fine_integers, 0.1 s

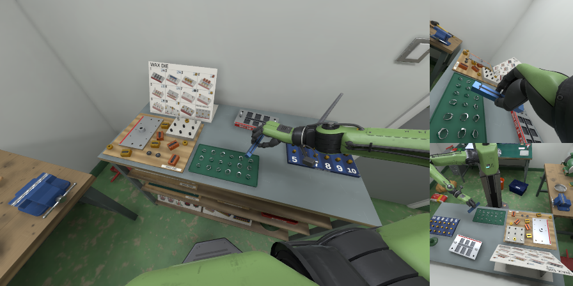R 455 -231 178, 33 29 -90, 64 64 43, 11, tips 16 33 124, 25 59 126, 6 60 125, -10 43 56. Base. Camera 126 -12 605, 63 -10 -77, -15 -99 0
45540,-23112,17811,11082,26651,5904,1080,1571,3343,12417,2464,5869,12569,582,5976,12541,-1025,4299,5607,0,0,0

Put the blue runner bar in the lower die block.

46870,-24114,17375,12438,25057,6878,0,1754,5234,11723,2231,4824,12198,556,5080,12135,-1024,4307,5610,-2,0,1
